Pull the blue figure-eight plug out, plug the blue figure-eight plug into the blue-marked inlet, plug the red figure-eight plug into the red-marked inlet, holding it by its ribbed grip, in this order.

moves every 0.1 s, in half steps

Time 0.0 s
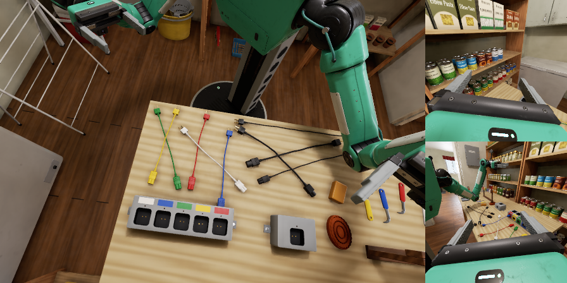C568 R457600356579508439441479422110e443659451 L563559242420507441443522579110e638638298

R501498503500500500460 L500498504
R505500499500502500460
R511504493503504499460
R525514478507510500460
R540522461511518502500
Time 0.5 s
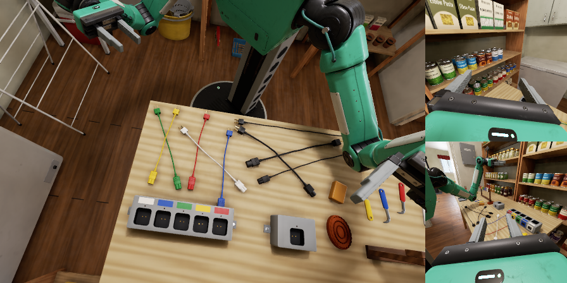C568 R461603352575510435437482424036e444660451 L563559243420508441443521579110e638638298

R553530446513524501500
R565534434518528501500e523516481
R571540428520530502500 L501496503
R573542425520532502500
R571540428518532501500e533514457
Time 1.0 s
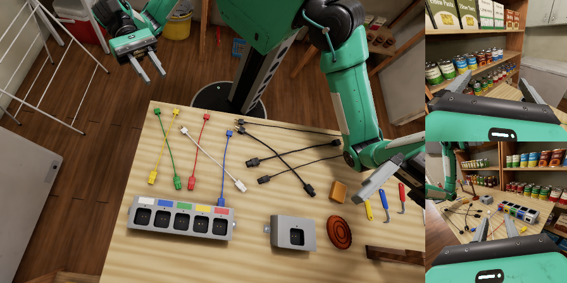C568 R478613333556523421420492441036e449663446 L563559242420508441443521579110e638638298

R573540429518532501500e543514444
R573540429521532501500e550514436
R574542427521534501500e557512427
R571542428520532502500e567510423
R571542431520532502500e575508421
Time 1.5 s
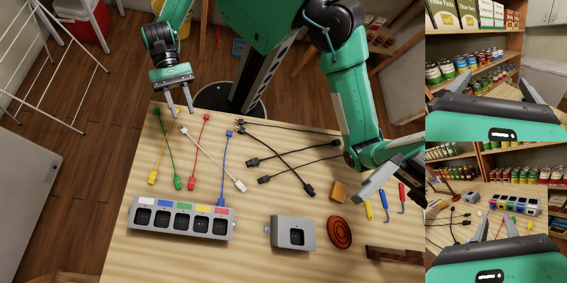C568 R496624314532538413406499465036e463667429 L563559242420508441443521579110e638638298

R571540431520532502500e582502421
R570540433520532502500e576492424
R568538436521532501500e543474428
R565534441518528501500e481440426
R558530446518526501500e427400419
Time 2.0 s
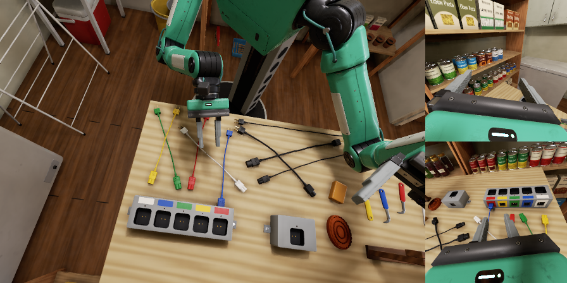C568 R514634296508553416400501492036e474662410 L563559242420507441443521579110e638638298

R549532450518528501500e428380413
R543534456518528501500e469394416
R537534457515524502500e509424431 L502498504
R534536455511516502500e524446444
R527548446505508499500e516444454
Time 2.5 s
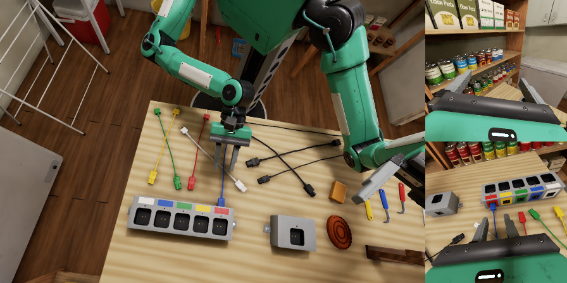C568 R525644283490563423401500512036e468639391 L563559242420507441443521579110e638638298

R520556442503502499500e506440459
R508548451e501446468
R502536469e499460478
R499518486e498474487
R500506496e498482492
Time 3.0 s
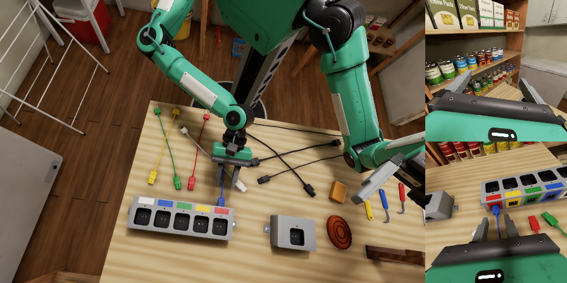C568 R526655273490564424401500513036e469627383 L563559242420508441443521579110e638638298

R500502500e500490496
hold
hold
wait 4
R500496504
R499494506
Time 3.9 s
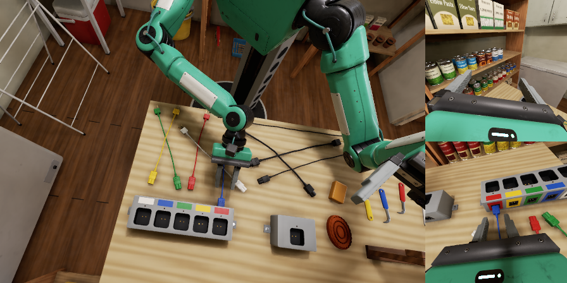C568 R526655273490564424401500513036e468626383 L563559242420507441443521579110e638638298

hold
hold
R500500500
R500506493e503484490
R499514483e506476485
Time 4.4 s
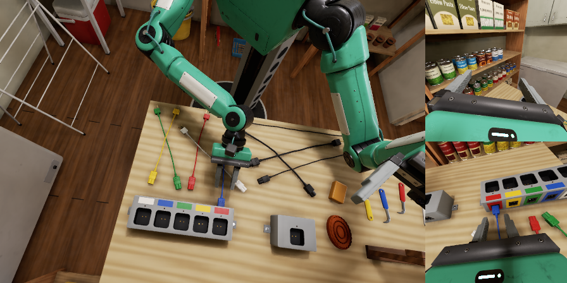C568 R526655272490564424401500513036e468625383 L563559242420507441443522579110e638638298

R495522469498500499500e516484484
R495532462e527496486
R494530464
R496522472
R497514482
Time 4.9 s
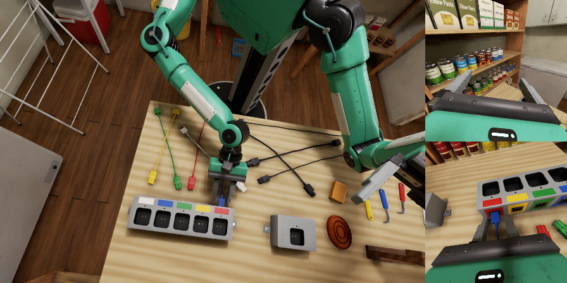C568 R524663263490563423401500513036e473623379 L563559242420508441443521579110e638638298

R500506493
R500502500
hold
hold
R499496502500500500464
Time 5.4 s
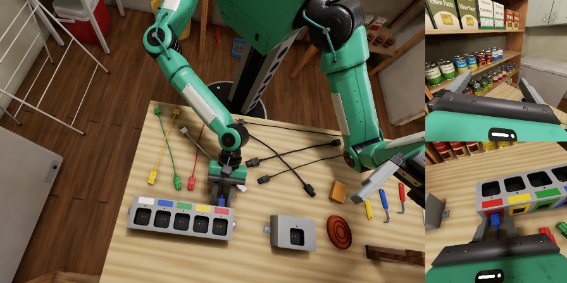C568 R524664262490563423401500513036e474623379 L563559242420507441443521579110e638638298

hold
hold
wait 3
R501498514
R501498526
R503498541
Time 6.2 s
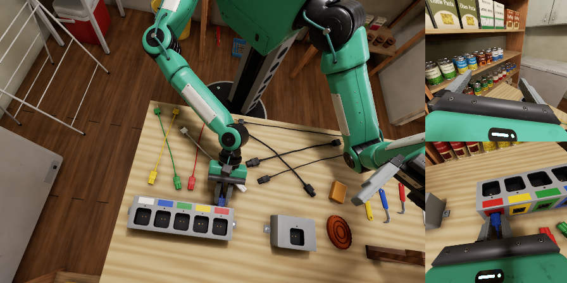C568 R524664262491563423401500512021e473624380 L563559242420508441443521579110e638638298

R504496551
R494492550
R478488536
R450482526
R422474521
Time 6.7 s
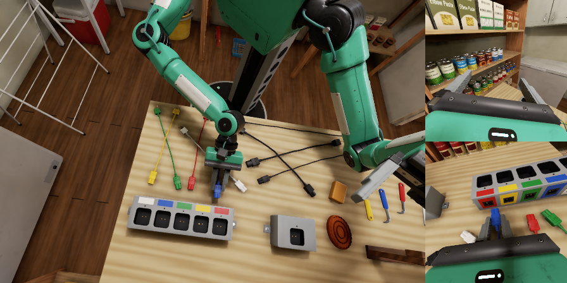C568 R520662272490563423401500513021e464625385 L563559242420507441443521579110e638638298

R403476519
R394486518 L499496506
R390500516e437488544
R397512513e445490542
R418518509
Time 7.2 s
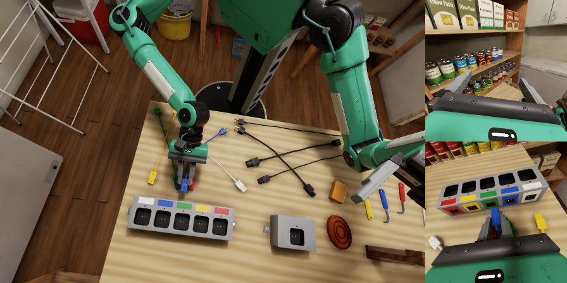C568 R493660276491564423401501513021e447622396 L563559242420507441443522579110e638638298

R439520505
R466514503
R484506500
R495500497499500502500
R499498495
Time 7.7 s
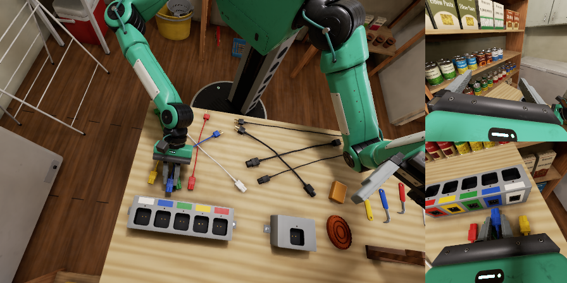C568 R484664276490564423401500513021e443622399 L563559242420507441443521579110e638638298

R499498495
R500498496
hold
R502496501
hold
hold
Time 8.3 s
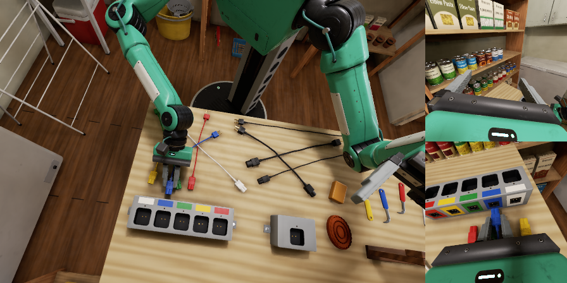C568 R484664275490563423401500513021e444622399 L563559242420507441443521579110e638638298

hold
R500498496
R499500490
R498498487500502500500
R498498487
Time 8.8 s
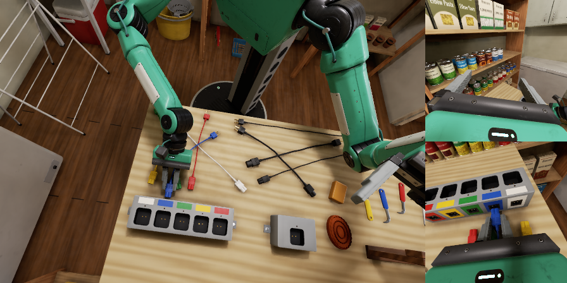C568 R483664272490563423401500513021e446622397 L563559242420508441443521579110e638638298

R500498488
R498498487
R498496485
R499496483
R496496479
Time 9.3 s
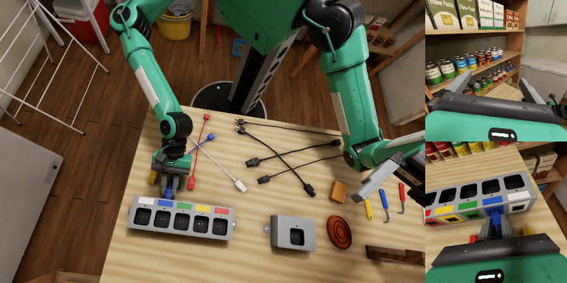C568 R483664268490564424401500513021e448621394 L563558243420507441443522579110e638638298

R497496477
R495498476
R495498476
R497498482
hold
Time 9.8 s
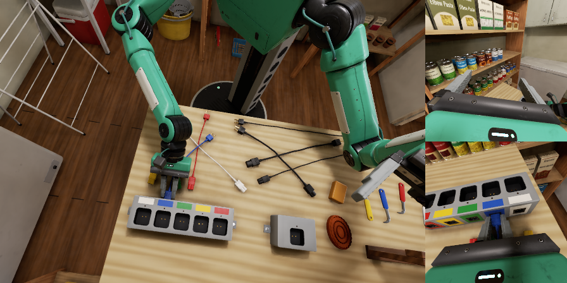C568 R483664267490565425401500513021e450620392 L563558243420507441443522579110e638638298

R498496492
R500496500
R500496504
R500496507496500500500
hold
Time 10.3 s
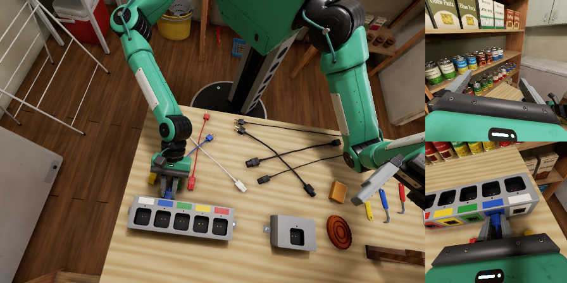C568 R483664267490564424401500513021e449621393 L563559242420508441443521579110e638638298

hold
L501496505
hold
hold
R501496505500500500515
hold
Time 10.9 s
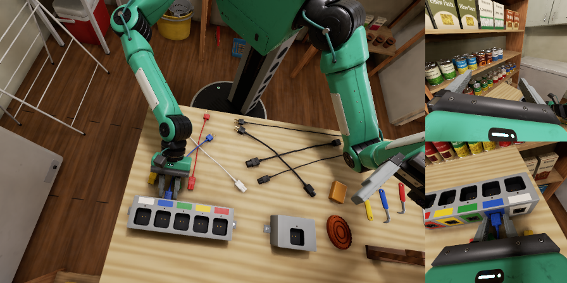C568 R483664267490564423401500513036e449621393 L563559242420507441443521579110e638638298

R501496503
R499496502
R500490507 L499498502
R502482520e486490508 L500498504
R509472540e474486517
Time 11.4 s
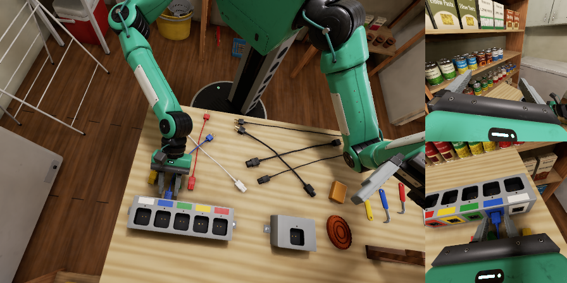C568 R483662269490563423401500513036e448620394 L563559242420507441443521579110e638638298

R520466556
R539474567500502500500
R557484572503502499500
R566496569503504499500
R564502561503504499500
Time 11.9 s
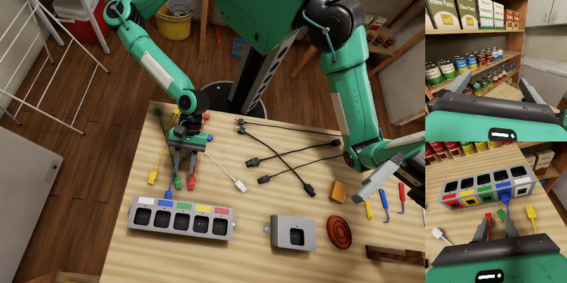C568 R496657286488564424401500515036e443622400 L563559242420507441443521579110e638638298

R550508541
R534512520e514510492
R520512510e510502492
R511506504e510502492
hold
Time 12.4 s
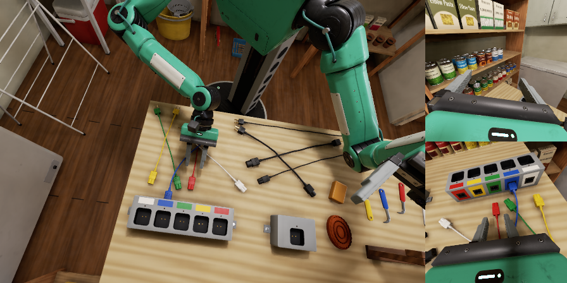C568 R503660290488565425401500516036e445624399 L563559242420508441443521579110e638638298

hold
hold
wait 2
R498506492
R496514479
R494524466502500501500
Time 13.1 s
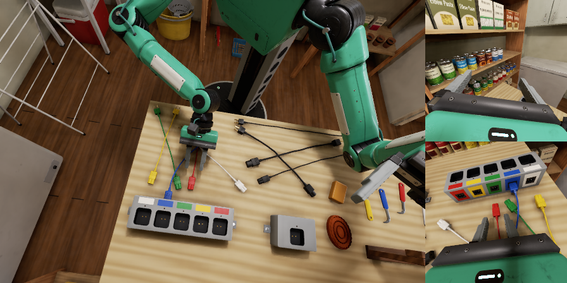C568 R502661288488565425401500516036e446625398 L563559243420507441443522579110e638638298

R494532459
R495532465
R495528476
R498518487
R499508495 L500496504
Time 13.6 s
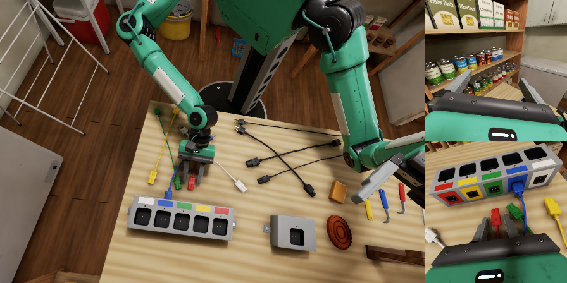C568 R501669279488565425401500516036e452627395 L563559242420508441443521579110e638638298

hold
hold
R501498503500500500464
hold
hold
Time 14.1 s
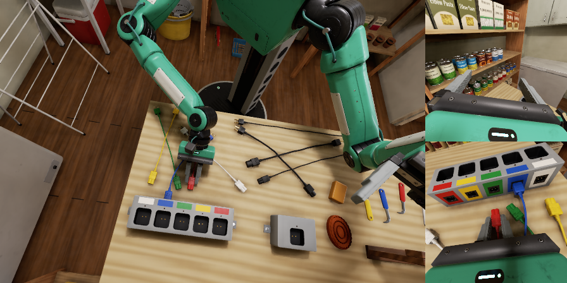C568 R501670279488565425401500516021e452627395 L563559242420507441443522579110e638638298

hold
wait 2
R504486500
R512472500
R531456495
R551450489
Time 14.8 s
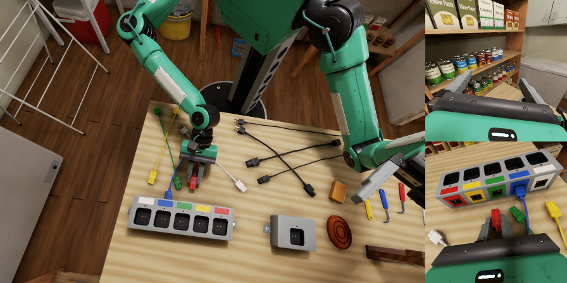C568 R503665278488565425401500516021e453625393 L563559242420508441443522579110e638638298

R578466479500496500500e549482457
R596488476498494499500e565492453
R588506478
R562516486
R536514491
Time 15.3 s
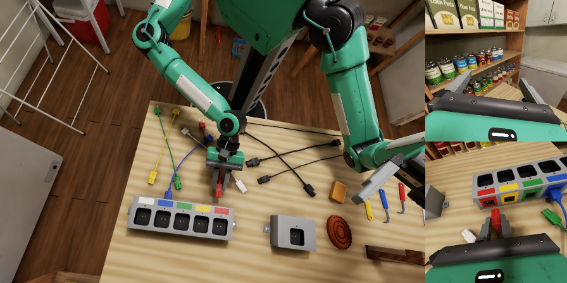C568 R524663272490565425401500513021e467624383 L563559242420508441443521579110e638638298

R517506494
R503500495
R500498496
R499498495
R500496496
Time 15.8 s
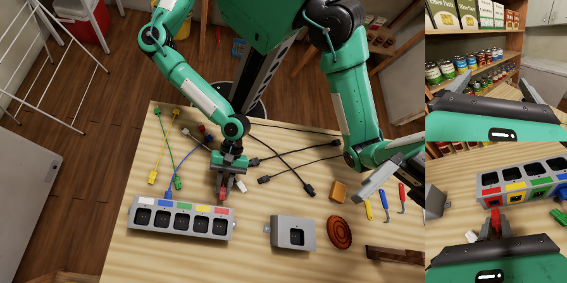C568 R526664270490565425401500513021e470625382 L563559242420507441443522579110e638638298

R501496498
hold
hold
hold
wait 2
R496498495497496501500
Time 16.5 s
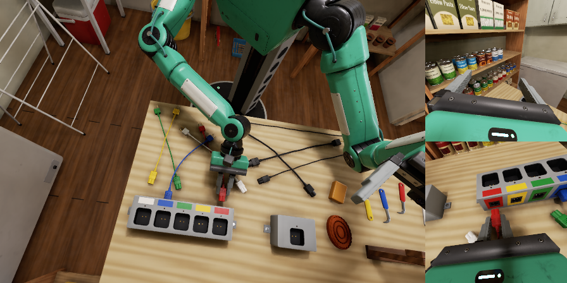C568 R526664269490565425401500513021e470624381 L563559242420507441443521579110e638638298

R496498488495494501500
R495498485
R498498487
R500496488
R498496487
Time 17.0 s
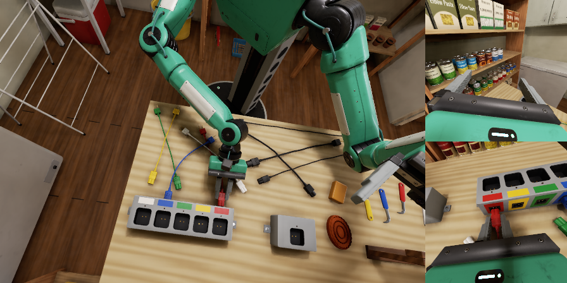C568 R525664265492563423401500510021e471624381 L563559242420507441443521579110e638638298

R498498485
R497498482
R497498482
R496498479
R496498479
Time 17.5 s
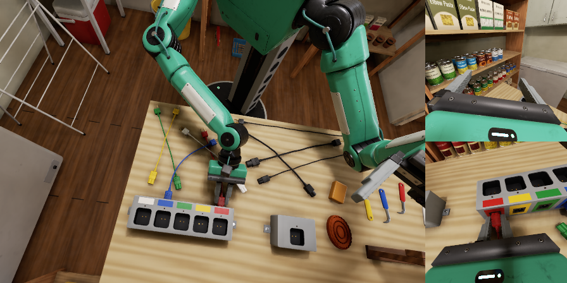C568 R524664262492564424401500511021e474623379 L563558243420507441443522579110e638638298

R495498476
L500500500
R497498486
R497498493
R497498501
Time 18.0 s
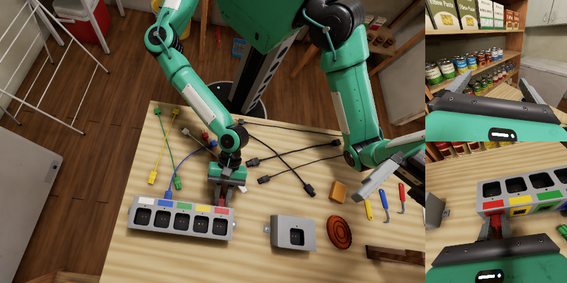C568 R524664261492565424401500511021e475622378 L563559243420507441443522579110e638638298

R499498506
R499498509
hold
L500494507
R500498507 L501496505
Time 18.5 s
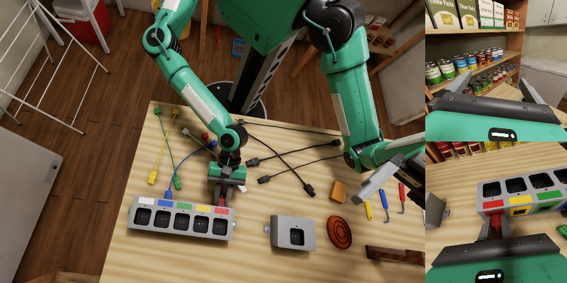C568 R524664261492563423401500510021e474623379 L563559242420508441443521579110e638638298

hold
hold
hold
R500498507500500500515 L500496504
R499498506
R500498504
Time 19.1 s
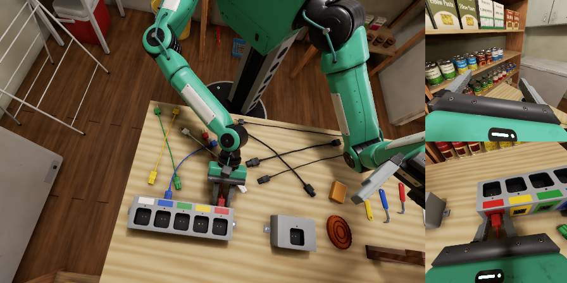C568 R524664261492563423401500510036e474623379 L563559242420507441443521579110e638638298

R499496502
R502490508
R501482522
R503466539 L500498504
R505450550500500500540
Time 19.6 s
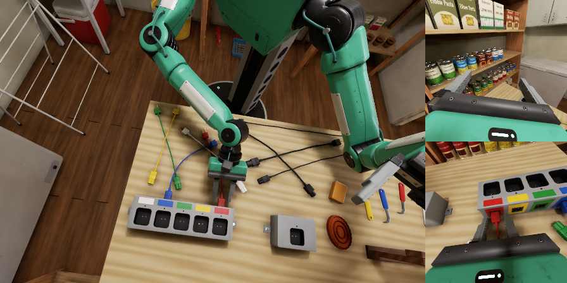C568 R525660265492563423401500510036e471623380 L563559242420507441443521579110e638638298

R505434554500500500540e463474508
R506422552500500500540
R505422547500500500540
R505428543500500500533
R504444533
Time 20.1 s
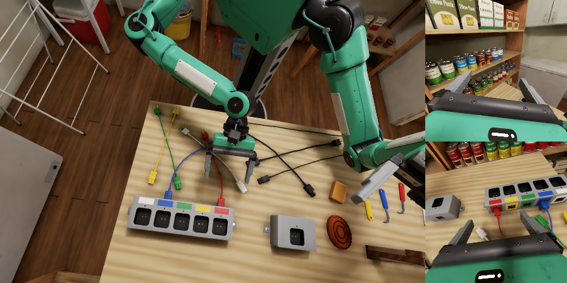C568 R526643277492563423401500511110e462616382 L563559242420507441443521579110e638638298

R504460521
R502478513
R500488507
R500494504
hold
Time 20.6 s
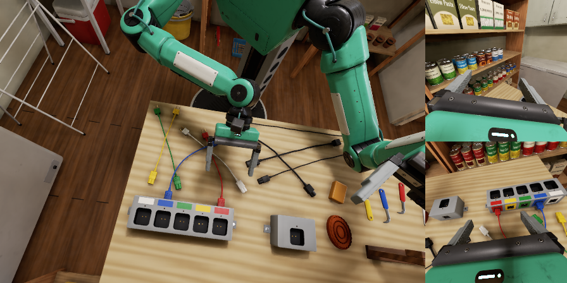C568 R526637280492563423401500511110e460613382 L563559242420507441443521579110e638638298

hold
hold
hold
hold
hold
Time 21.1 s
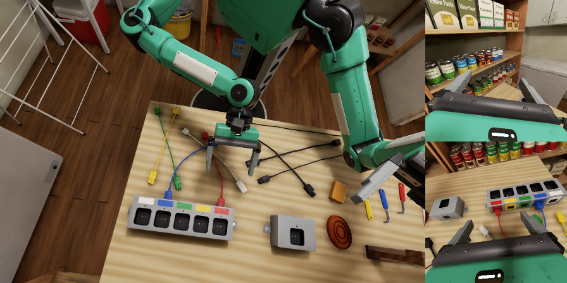C568 R526637280492563423401500511110e460613382 L563559242420507441443521579110e638638298

hold
hold
hold
hold
hold
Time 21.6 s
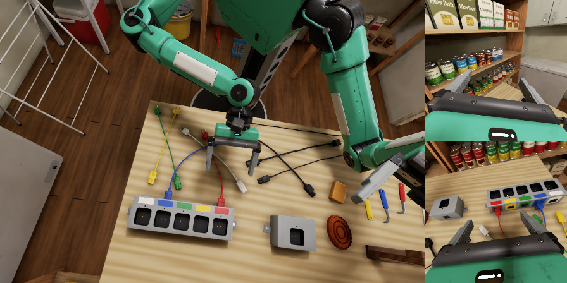C568 R526637280492563423401500511110e460613382 L563559242420507441443521579110e638638298

done
